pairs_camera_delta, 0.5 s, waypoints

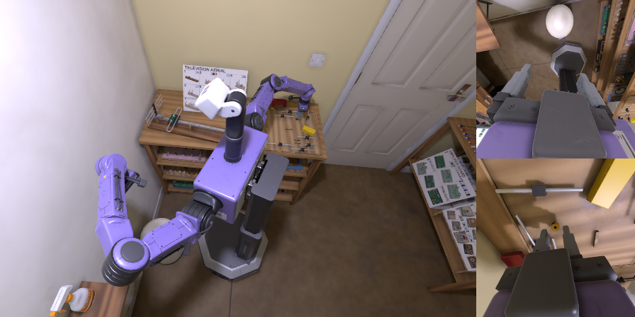R 414 -298 1646, -6 55 83, -6 83 -56, 30. L -432 142 972, -5 55 83, 41 -75 52, 94. Base. Camera 1233, 6 -55 -83

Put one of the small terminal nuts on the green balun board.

R: position x=-1 y=+16 z=+26 | L: position x=+0 y=+0 z=+0 | base forward=+0 left=+0 turn_left=+0.0
